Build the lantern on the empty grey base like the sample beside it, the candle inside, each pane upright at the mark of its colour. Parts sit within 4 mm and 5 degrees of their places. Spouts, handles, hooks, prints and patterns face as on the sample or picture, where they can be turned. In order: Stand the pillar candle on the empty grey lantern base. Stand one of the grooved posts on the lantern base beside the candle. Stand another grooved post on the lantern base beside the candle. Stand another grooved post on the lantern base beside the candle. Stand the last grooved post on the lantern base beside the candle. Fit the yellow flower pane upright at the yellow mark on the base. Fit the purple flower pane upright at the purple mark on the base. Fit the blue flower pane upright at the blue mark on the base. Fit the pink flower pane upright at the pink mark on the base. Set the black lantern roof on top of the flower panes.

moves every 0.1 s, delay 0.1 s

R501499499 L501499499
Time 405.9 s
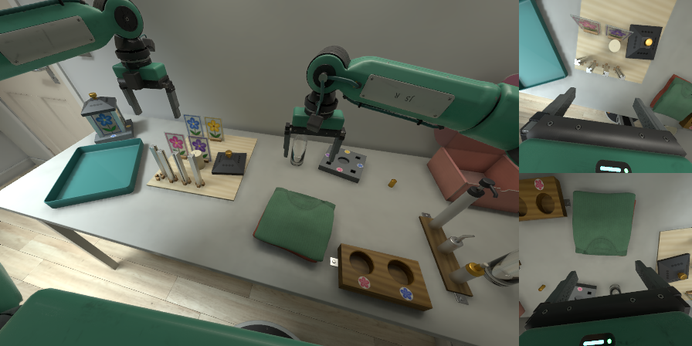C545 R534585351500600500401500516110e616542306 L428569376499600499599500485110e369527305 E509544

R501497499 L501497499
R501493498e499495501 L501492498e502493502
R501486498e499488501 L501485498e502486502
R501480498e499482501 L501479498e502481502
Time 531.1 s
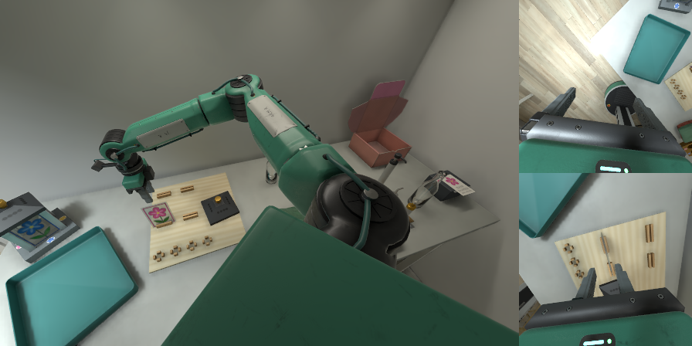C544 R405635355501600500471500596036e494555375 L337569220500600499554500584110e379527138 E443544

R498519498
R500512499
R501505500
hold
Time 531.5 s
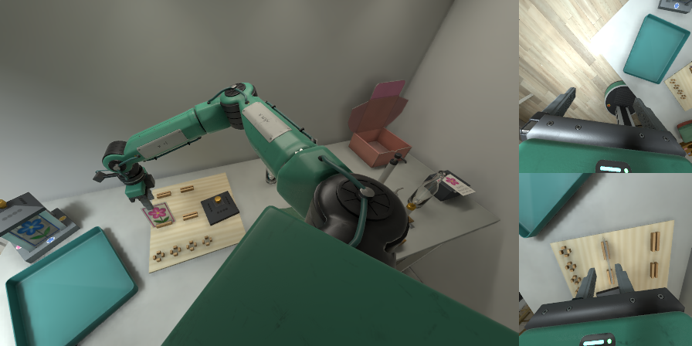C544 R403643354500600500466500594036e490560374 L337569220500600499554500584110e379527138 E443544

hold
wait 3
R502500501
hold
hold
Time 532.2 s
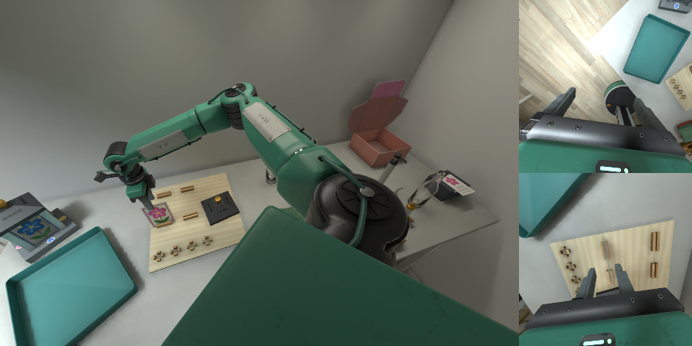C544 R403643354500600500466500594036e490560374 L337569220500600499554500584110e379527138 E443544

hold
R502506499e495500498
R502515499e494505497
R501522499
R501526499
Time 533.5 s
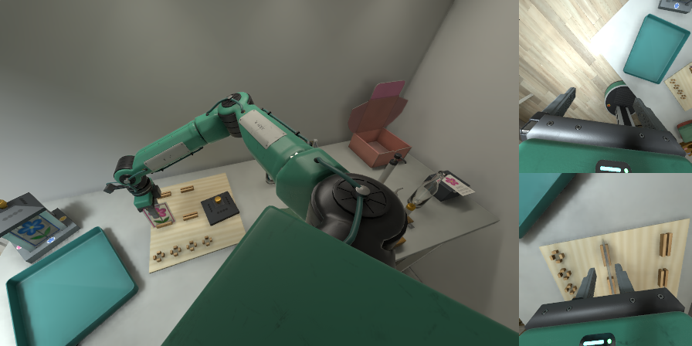C544 R403656354500600500466500594028e488566373 L337569220500600499554500584110e379527138 E443544

R501499500
hold
hold
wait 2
R501491500
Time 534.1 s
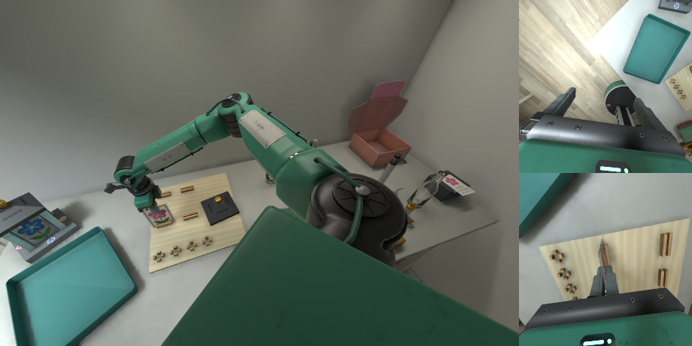C544 R403656354500600500466500594003e488566373 L337569220500600499554500584110e379527138 E443544

R501481500
R502470500
R505461501
R512455505500501500500
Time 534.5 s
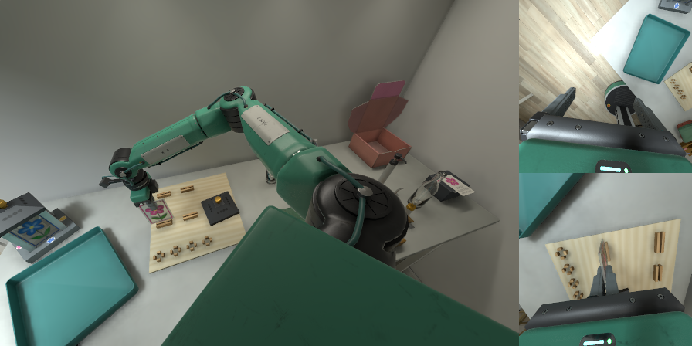C544 R404647354500600500466500594003e490563374 L337569220500600499554500584110e379527138 E443544

R520452509500502500500
R529457513500502500500
R536464517500502500500e535480510
R542471520500503500500e541485510
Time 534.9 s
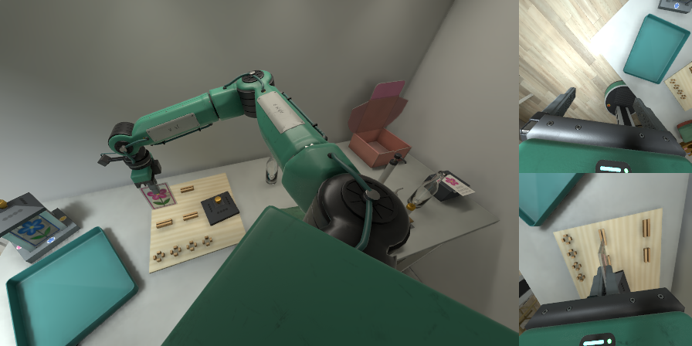C544 R413628359500600501468499595003e501553378 L337569220500600499554500584110e379527138 E443544

R546477521500503500500
R548483521500503500500
R548485522500503499500
R548486522500502499500
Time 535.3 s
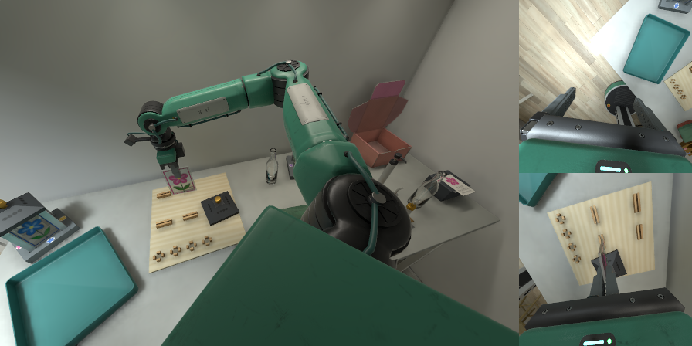C544 R433619368499600501473499596003e522549382 L337569220500600499554500584110e378527138 E443544

R548486522500502500500
R548486522500503500500
R548486522500503499500e545501494
R548486522500502499500
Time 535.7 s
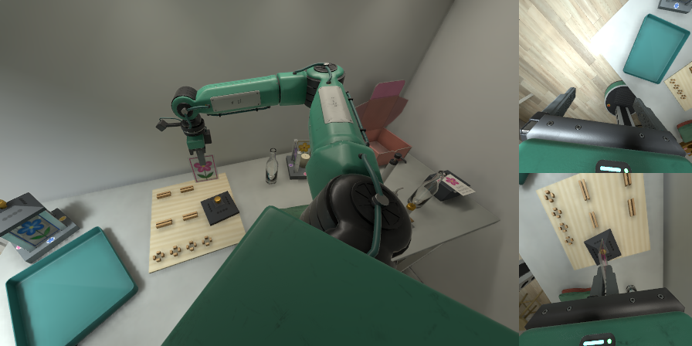C544 R454613378500600501477499597003e544550382 L337569220500600499554500584110e378527138 E443544

R547486521500502500500
R548486522500503500500
R549486522500503500500
R547485521500503499500
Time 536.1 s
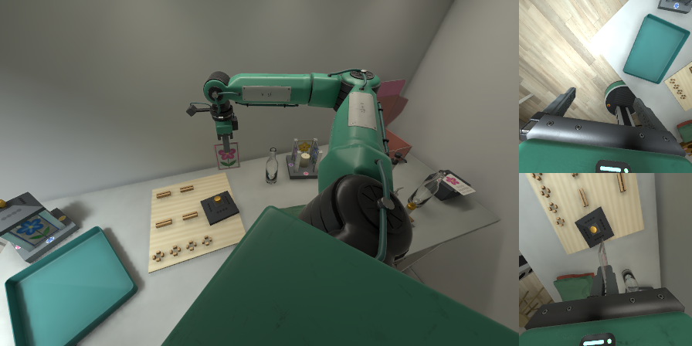C544 R474607388499600500480500598003e565553377 L337568221500600499554500584110e378527138 E443544

R547485521500503499500
R547486521
R548486522501502500500
R548486522501503500500
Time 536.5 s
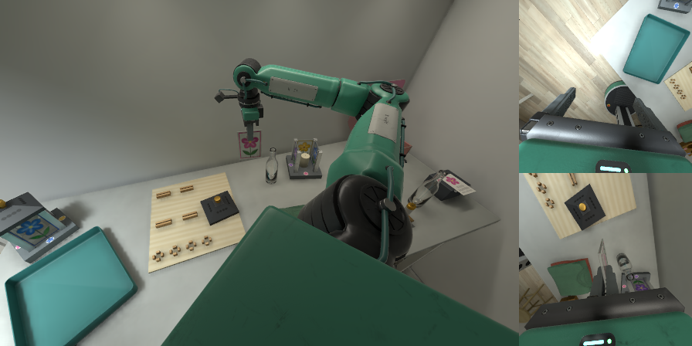C544 R495601397500600500484500599003e582558370 L337568221500600499554501584110e378527138 E443544

R548486521500503499500
R547485521500503499500
R546485521
R547485522501502500500e513511488
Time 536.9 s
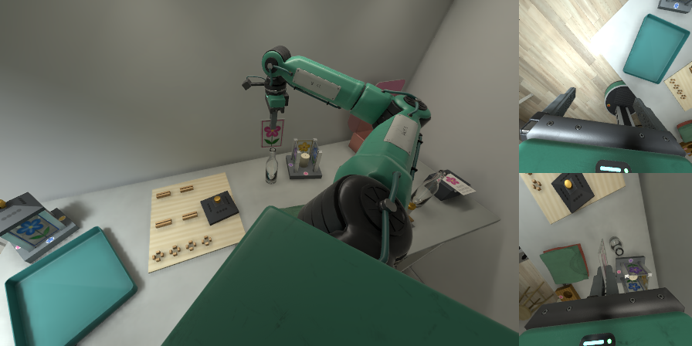C544 R516595407500600500488500599003e593564362 L336568221500600499554501584110e378527138 E443544

R548485522501503500500e512510489
R547487521500503500500
R548489521500503499500e510498491
R547494521e512488490
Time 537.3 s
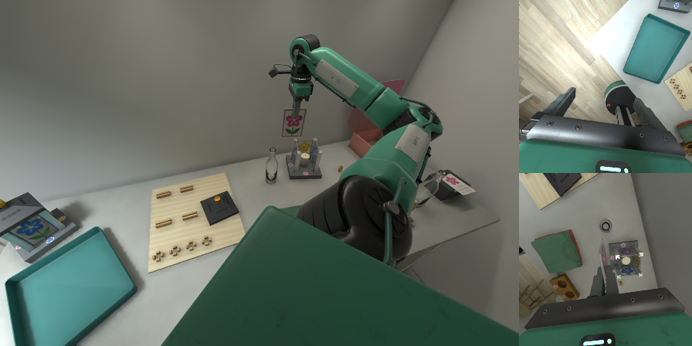C544 R537590417499600500492500600003e599568357 L336568221500600499554501584110e378527138 E443544

R546503521500502499500e514485487
R540518518501503500500e512488489
R531531514501503500500e511495488
R521538509e507500492
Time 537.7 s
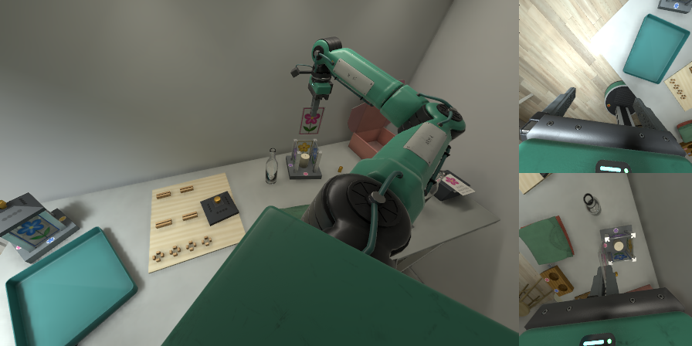C544 R556595426500600500496500600003e605563351 L336569221500600499554501584110e378527139 E443544

R510538504500501500500e504502495
R504534500
R501526499
R500517498
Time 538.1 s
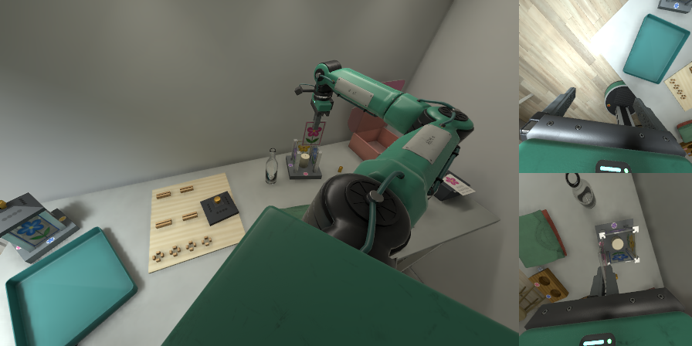C545 R560612428500600500497500600003e607564348 L336569221500600499554501584110e378527138 E443544

R500511498
R500505498
hold
hold
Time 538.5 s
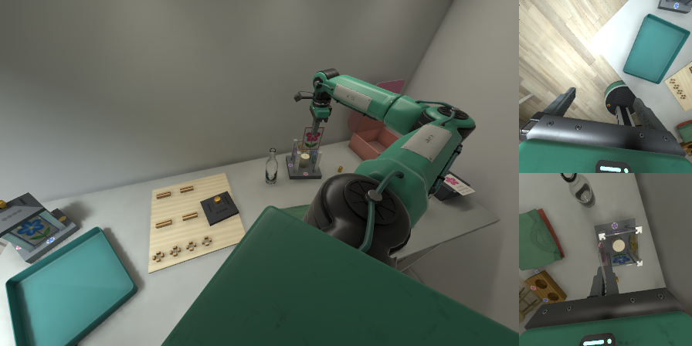C544 R560616428500600500497500600003e608564348 L336569221500600499554501584110e378527138 E443544

hold
hold
R500498498
R499497497
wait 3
R502502499
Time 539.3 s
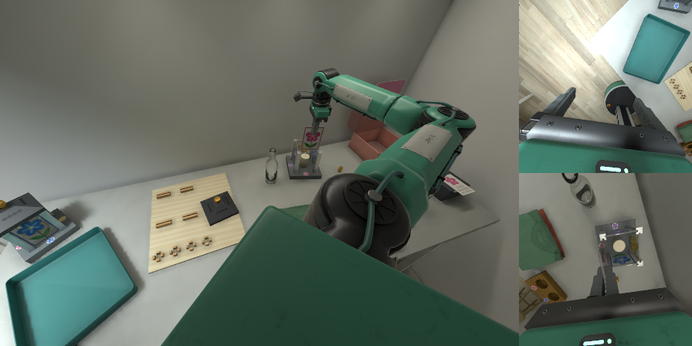C544 R560616428500600500497500600003e608564348 L336569221500600499554501584110e378527138 E443544

R503505500
R502505500
R500504499
R500505498
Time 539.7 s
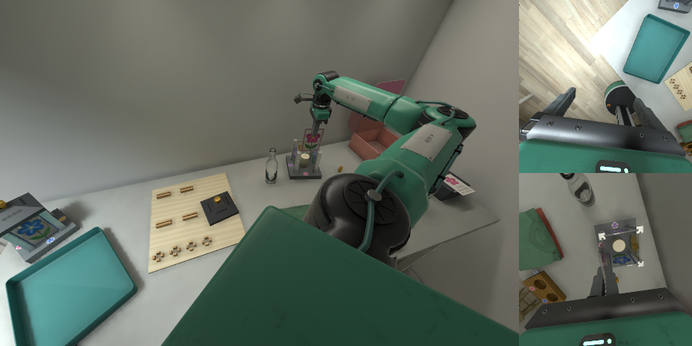C544 R560619428500600500497500600003e608564348 L336569221500600499554501584110e378527138 E443544

R500505498
R500503498
hold
hold
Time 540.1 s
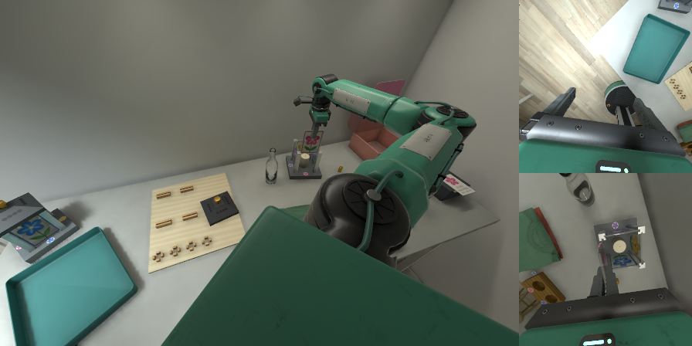C544 R560621428500600500497500600003e608563348 L336569221500600499554501584110e378527138 E443544

hold
R500505499
R501515499e499502501
R501526498e498504502
R500534498e498501502
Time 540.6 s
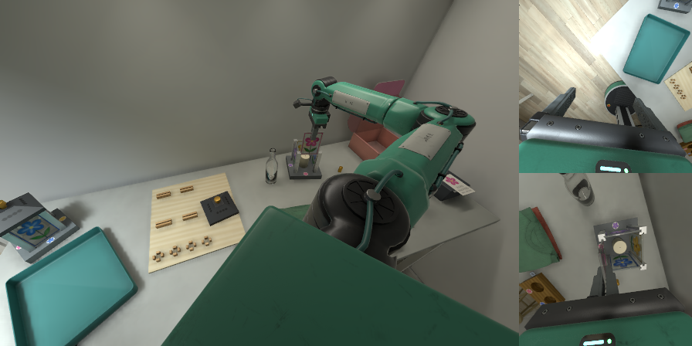C544 R560624428500600500497500600003e608563348 L336569221500600499554501584110e378527139 E443544

R500538498e495500506
R501539498e495502505
R501533498
R501526498
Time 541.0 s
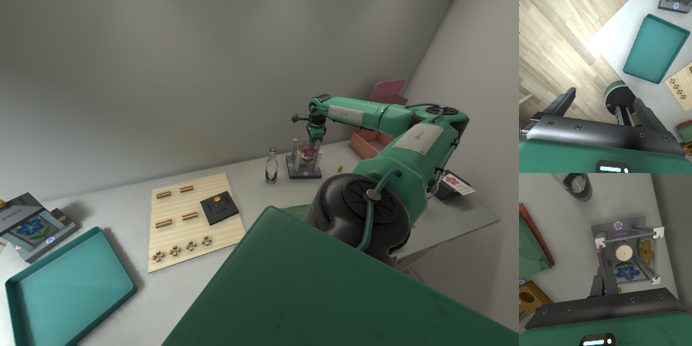C545 R560641428500600500497500600003e606564350 L336569221500600499554501584110e378527138 E443544

R501517498
R500509498
R500504498
R500502498500500500517
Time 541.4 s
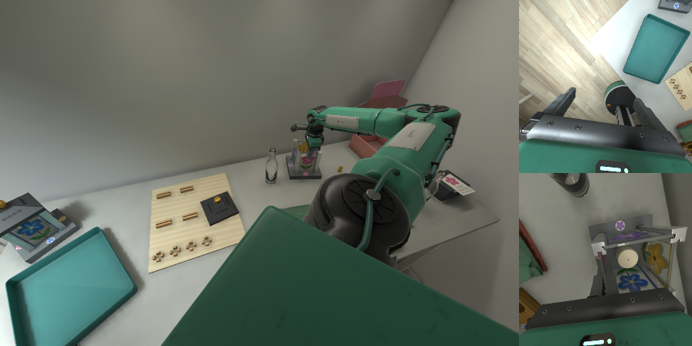C545 R560650428500600500497500600003e605564351 L336569221500600499554501584110e378527138 E443544

hold
hold
hold
hold
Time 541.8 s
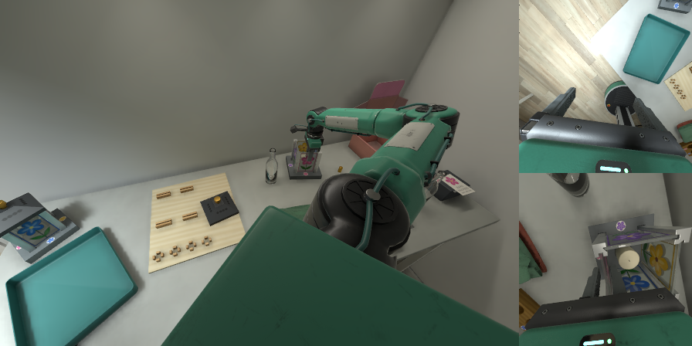C544 R560651428500600500497500600020e604564352 L336569221500600499554501584110e378527139 E443544

hold
R501491499
R500481499
R500471498
R499462497e506502493
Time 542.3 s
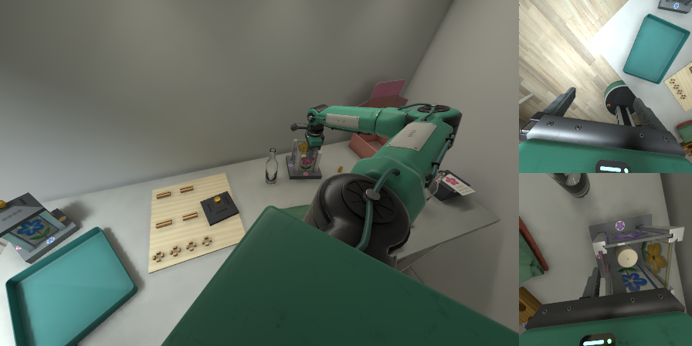C544 R560648428500600500497500600020e605564351 L336569221500600499554501584110e378527138 E443544

R493456495500498500500e505504494
R484454491500496500500
R472461485500495500500
R463471480500495500530
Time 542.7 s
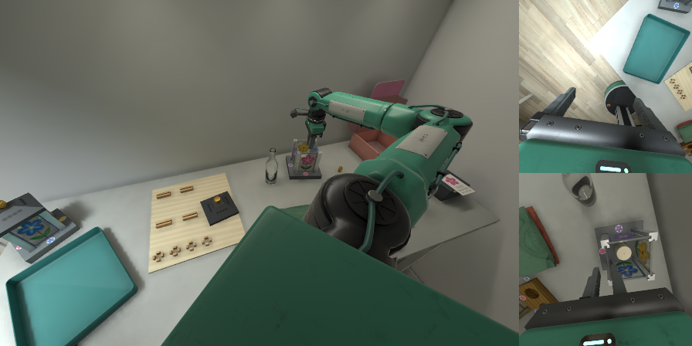C544 R557630426500600501494499600020e608564348 L336569221500600499554501584110e377527139 E443544

R457482476500495500500
R454491474500495500500e489500512
R453498474499494500500e486501515
R453501475499494500500e485499516
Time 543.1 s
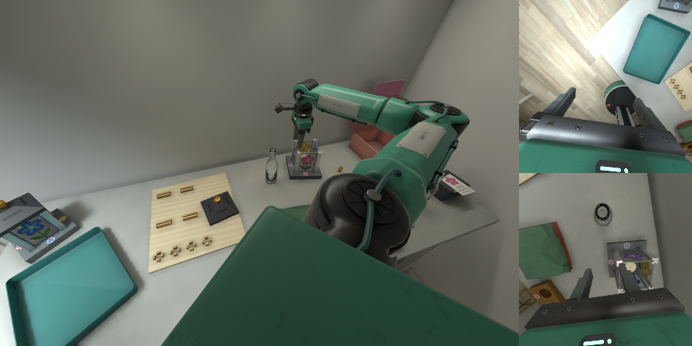C544 R539621417500600501487499599050e605563351 L336569221500600499554501584110e378527139 E443544

R453503474500495500500
R453503474500495500500
R453503474500494501500
R453502474500494501500
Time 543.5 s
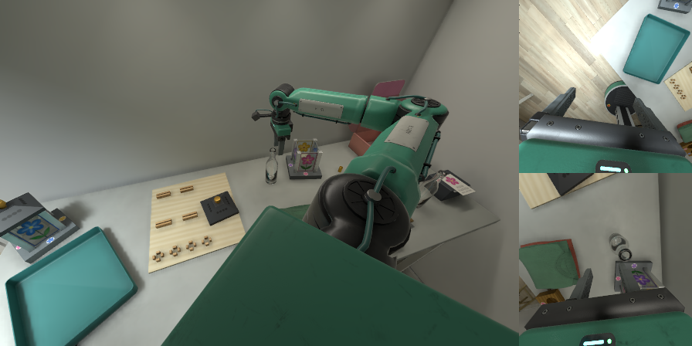C544 R518623406501600501478500598050e598562358 L336569221500600499554501584110e378527139 E443544

R454502474499495500500
R453502474499495500500
R453503474500494501500
R454503474500494501500
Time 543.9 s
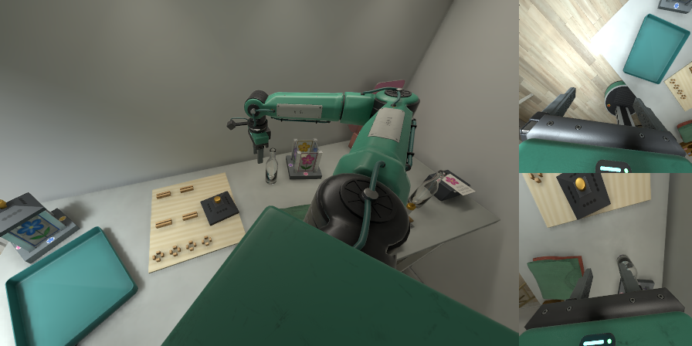C544 R497624395501600500470500596050e585560368 L336569221500600499554501584110e378527139 E443544

R454503475500495500500
R453505475500495500500e455495520 Le499500502
R455512476500494501500e454496518
R458519478500494501500e455499515
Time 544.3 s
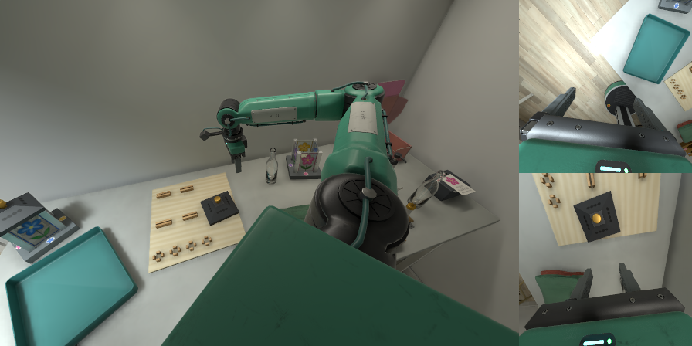C544 R476626384501600500462500593050e568559377 L336569221500600499554501584110e378527138 E443544

R465529480500495500500
R472536483500495501500
R482539489500495501500
R490538493500496501500
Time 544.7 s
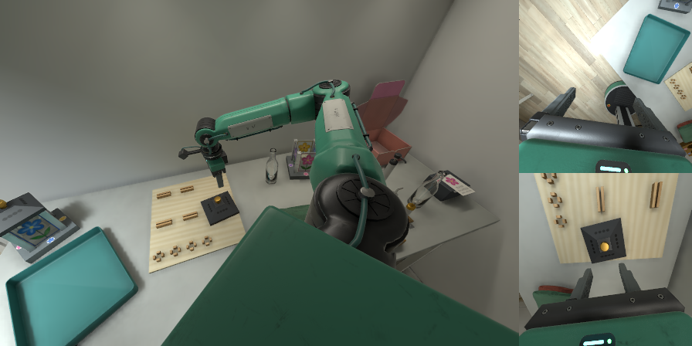C544 R460639376500600501455500589050e551561382 L337569221500600499554501584110e378527138 E443544

R496531497500498501500
R499526498
R500518499e492503501
R501512499
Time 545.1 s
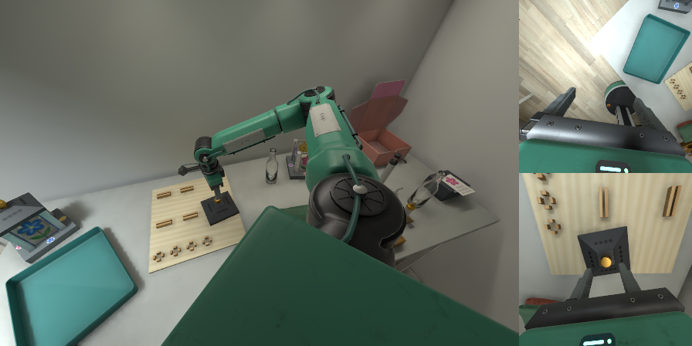C544 R457654374500600500451500587050e544566382 L337569220500600499554501584110e378527138 E443544

R501505500
hold
hold
hold
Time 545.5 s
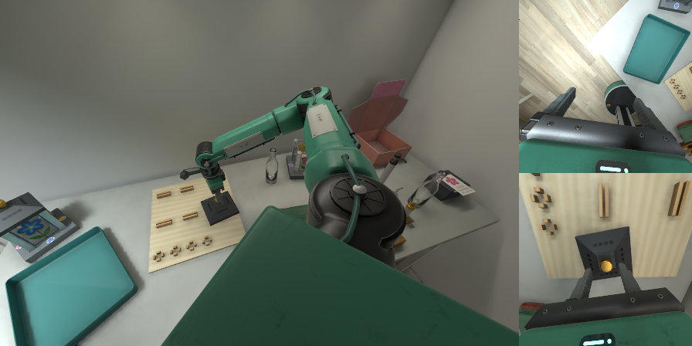C544 R457657374500600500451500587050e543566383 L337569220500600499554501584110e378527138 E443544

R500499499
hold
hold
R501500500
hold
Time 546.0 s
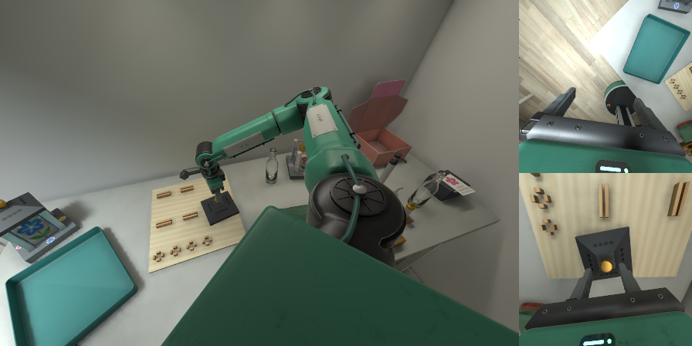C544 R457657374500600500451499587050e543566383 L337569220500600499554501584110e378527138 E443544

hold
hold
R500504500
R500510501
R501515501
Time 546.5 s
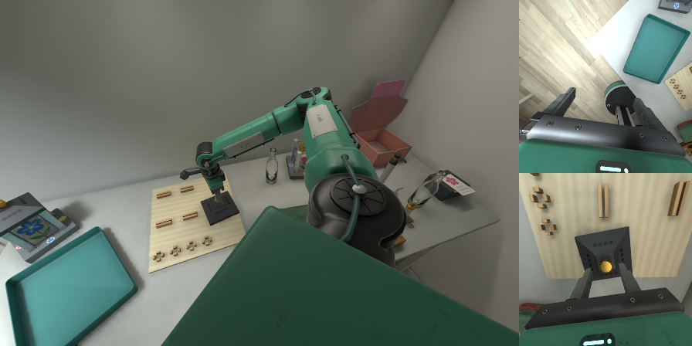C544 R457658374500600500451499587050e542566383 L337569220500600499554501584110e378527138 E443544

R501518500
R501514499
R501507499
R501502499
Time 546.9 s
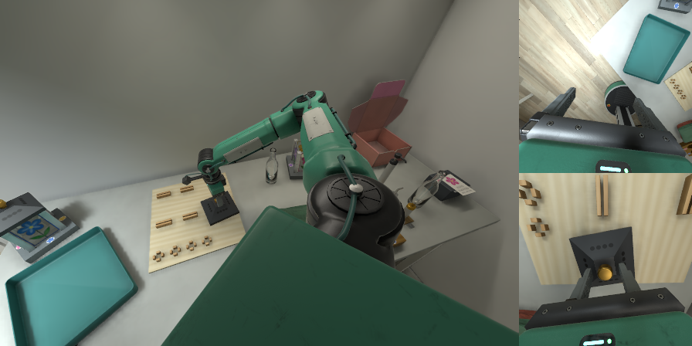C544 R457665375500600500451500587050e540569382 L337569220500600499554501584110e378527138 E443544

hold
hold
R500499500500500500460
R500499500500500500460
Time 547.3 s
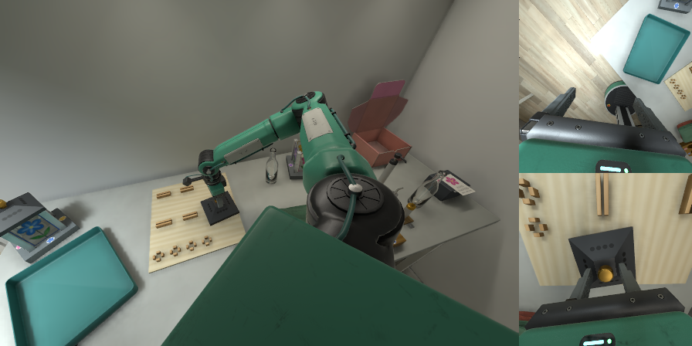C544 R457666375500600500451499587050e540569383 L337569220500600499554501584110e378527138 E443544

R501499499500500500460
R501499499500500500473
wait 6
R501499500
hold
hold
R501490500
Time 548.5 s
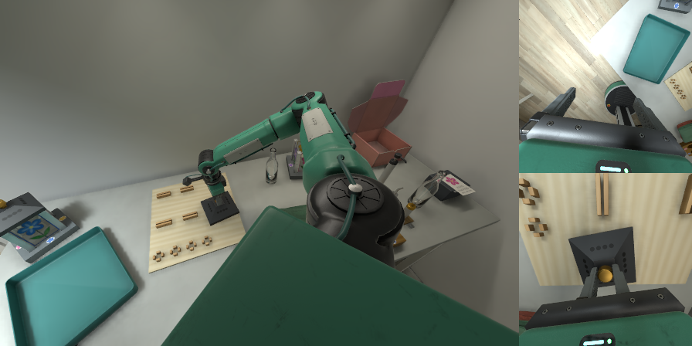C544 R457666375500600500451500587027e540569383 L337569220500600499554501584110e378527138 E443544

R501480500
R501468499
R501459498
R501450499e508482500
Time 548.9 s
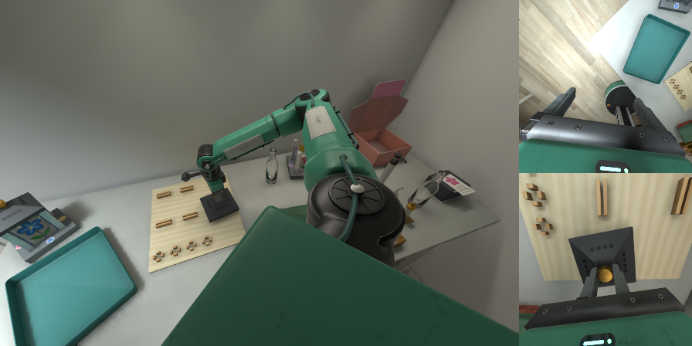C545 R457658374500600500451500587027e543567382 L337569220500600499554501584110e378527138 E443544

R500445499
R502443501
R506444503500501500500
R513447508500503500500
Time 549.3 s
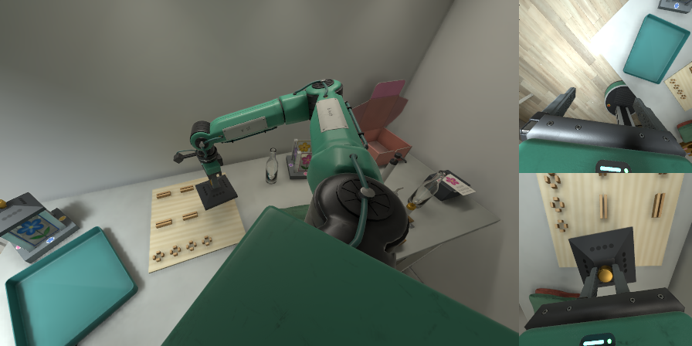C544 R457635375500600500451500587027e548559382 L337569220500600499554501584110e378527138 E443544

R522452513500505500500
R532461519500506500500
R540471523501506500500
R545482527501505500500
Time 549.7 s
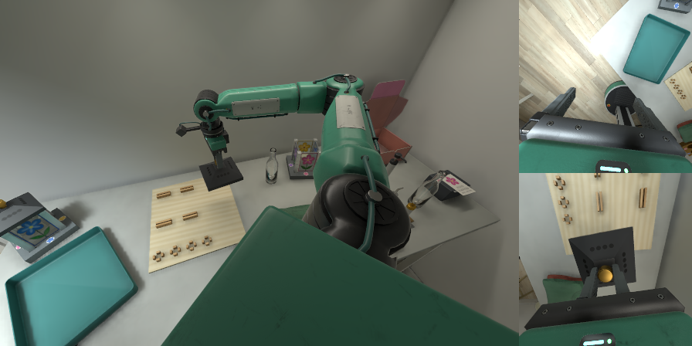C544 R466615380500600500457500590027e560556379 L337569220500600499554500584110e378527138 E443544

R547491528500505500500
R547497529500506499500
R547499528500506499500
R547499529500506500500
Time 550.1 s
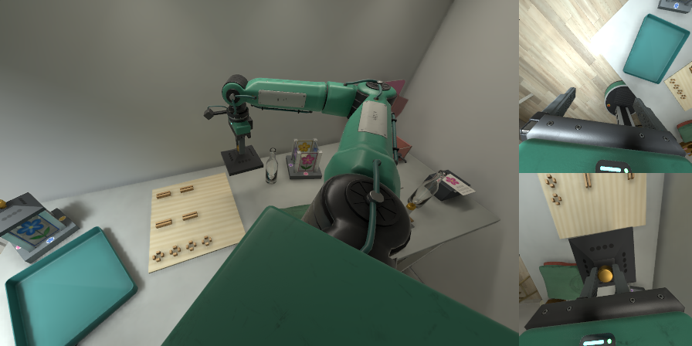C544 R486611393500600500465500594027e577558372 L337569220500600499554501584110e378527138 E443544

R547498528501505500500
R548498528501505500500
R548498528500506500500e521507484
R547498528500506500500e517507486
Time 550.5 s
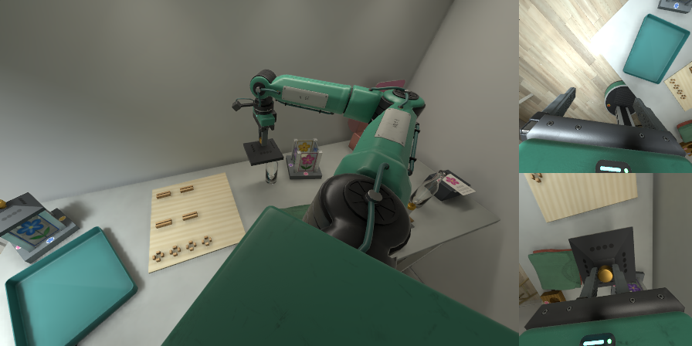C544 R507611406500600501473499596027e591560364 L336569221500600499554501584110e378527138 E443544

R547498528500505499500e515505487
R547498528501505499500e512504489
R547499528501506500500e510504491
R548498528500506500500e508504492
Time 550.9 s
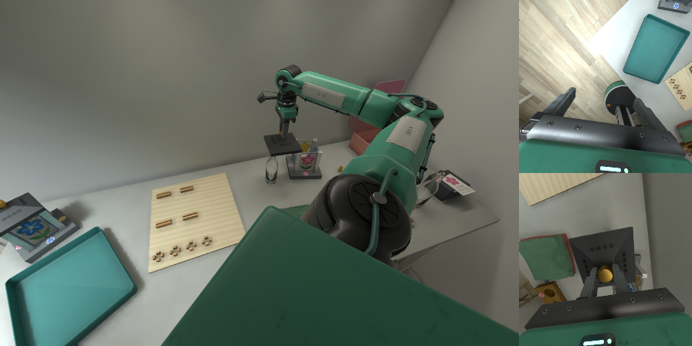C545 R528611419500600500481500598027e598564358 L336569221500600499554501584110e378527138 E443544

R547498528500506500500
R546499528501506500500
R545502527501505499500
R539509523501505499500
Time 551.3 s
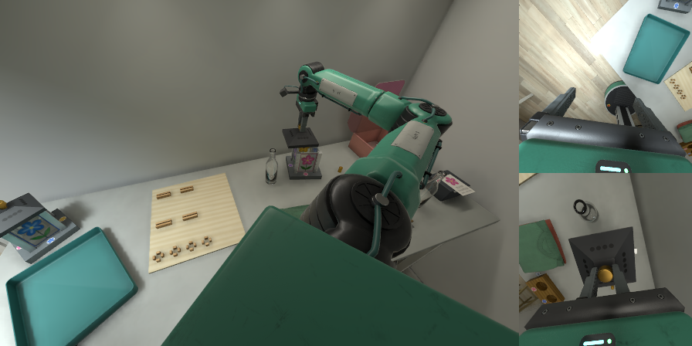C545 R548612432499600500490500600027e601565355 L336569221500600499554501584110e378527138 E443544

R531516518501505500500
R519521511500504500500e496502504
R509522505
R503518501
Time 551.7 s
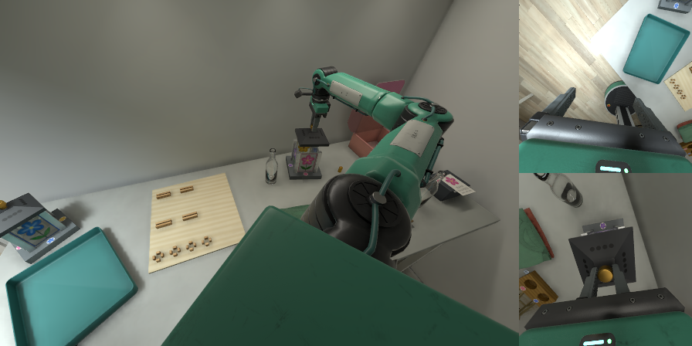C545 R562619440500600500497500600027e601564355 L336569221500600499554501584110e377527138 E443544

R501512499
R500505498
hold
hold
